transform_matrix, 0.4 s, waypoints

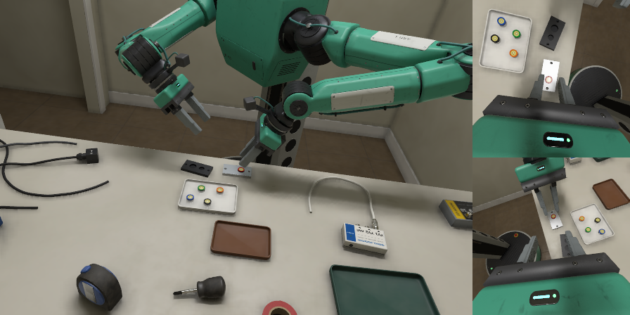R 462 257 121, -46 57 -68, 78 63 0, 58. L 387 359 49, 36 -32 -87, -64 -77 1, 29. Camera 875 887 576, -53 -61 -59, -80 59 10
right matrix: -0.429 0.780 -0.457 0.462 0.533 0.626 0.569 0.257 0.729 0.000 -0.684 0.121; gripper: 0.058
left matrix: 0.674 -0.643 0.364 0.387 -0.557 -0.766 -0.321 0.359 0.485 0.014 -0.874 0.049; gripper: 0.029

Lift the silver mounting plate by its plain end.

right matrix: -0.524 0.648 -0.553 0.432 0.451 0.762 0.465 0.324 0.723 -0.006 -0.691 0.054
left matrix: 0.674 -0.643 0.365 0.387 -0.557 -0.766 -0.322 0.359 0.486 0.014 -0.874 0.049
